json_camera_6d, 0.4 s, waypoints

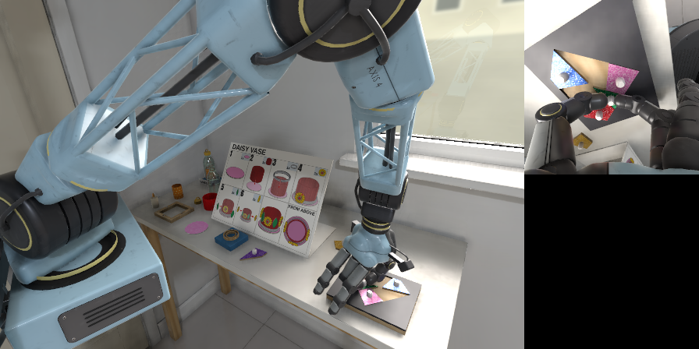R 252 275 716, 1 90 43, -91 18 -36, 9, tips 0 -18 158, 30 113 166, 0 14 160, -30 113 166. Camera 1326, -6 -92 -38
{"arm": {"position": [0.252, 0.275, 0.716], "rotation": [0.407, 0.394, -0.824, -0.914, 0.183, -0.363], "gripper": 0.009, "thumb": [0.000, -0.018, 0.158], "index": [0.030, 0.113, 0.166], "middle": [0.000, 0.014, 0.160], "ring": [-0.030, 0.113, 0.166]}}

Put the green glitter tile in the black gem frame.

{"arm": {"position": [0.252, 0.275, 0.716], "rotation": [0.406, 0.391, -0.826, -0.914, 0.188, -0.360], "gripper": 0.007, "thumb": [0.000, -0.017, 0.157], "index": [0.030, 0.113, 0.166], "middle": [0.000, 0.013, 0.160], "ring": [-0.030, 0.113, 0.166]}}
